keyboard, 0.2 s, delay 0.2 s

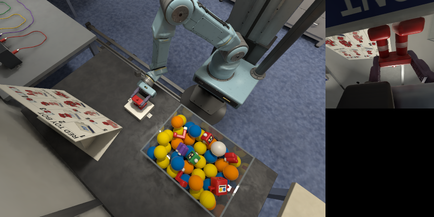R -138 675 370, -63 17 -76, 77 2 -64, 55. Base. Camera 763, 1 91 41, 100 -1 0

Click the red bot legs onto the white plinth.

> z15
